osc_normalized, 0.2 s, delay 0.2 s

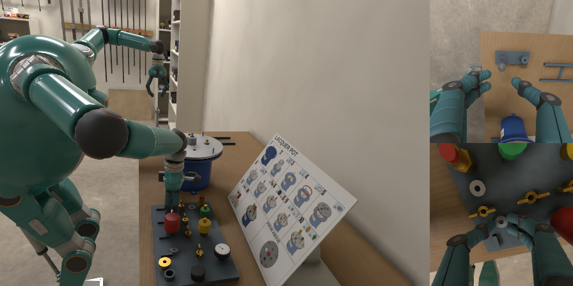R 402 -288 28, 1 0 -100, -23 -97 0, 18, tips 0 -18 145, 12 17 146, -12 16 146. L 395 423 249, 1 0 -100, 100 -1 1, 34, tips 0 26 145, 12 -25 147, -12 -25 146. Base. Camera 296 -1024 561, 27 89 -37, 96 -26 9

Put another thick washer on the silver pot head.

[0.000, 0.000, 0.000, 0.000, 0.000, 0.000, 0.86, 0.000, 0.009, 0.000, 0.000, -0.012, 0.000, 0.000, -0.007, 0.000, 0.000, 0.000, 0.000, 0.000, 0.000, 0.000, 0.46, 0.000, 0.000, 0.000, 0.000, 0.000, 0.000, 0.000, 0.000, 0.000, 0.000, 0.000, 0.000]
